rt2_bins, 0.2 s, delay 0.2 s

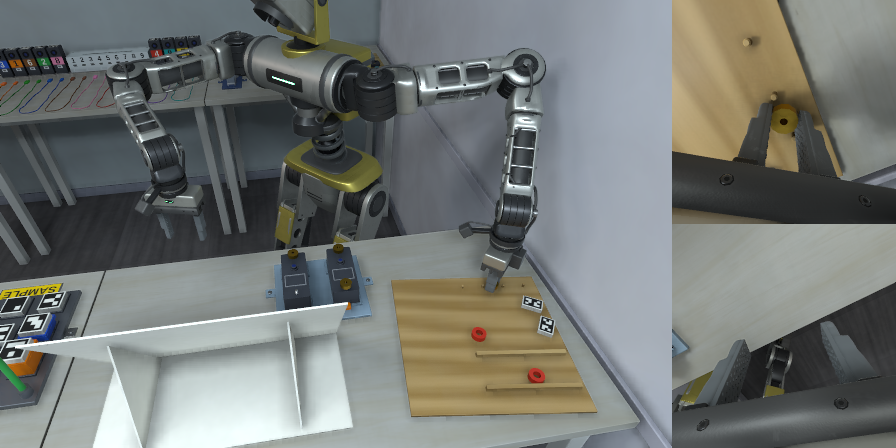R 440 -20 132, 0 0 -100, 55 -84 0, 68. L 37 558 22, 0 0 -100, -100 -8 0, 23. Base. Camera 790 744 772, -58 -51 -63, -65 76 -2

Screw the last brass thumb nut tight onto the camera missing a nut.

0 128 128 128 128 128 128 98 129 127 138 128 128 131 230 128 128 128
